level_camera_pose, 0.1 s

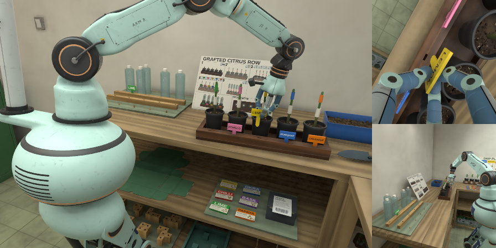R 295 333 906, -18 98 11, 31 -5 95, 0, tips 0 -11 147, 5 4 146, -5 4 146. Base. Camera 474, 1 39 92, 100 -2 0
R574583476482598511531495595000t500500500i500500500m500500500 B500500500

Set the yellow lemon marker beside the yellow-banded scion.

R576590475483598511531495595015t500520489i478487483m523487482
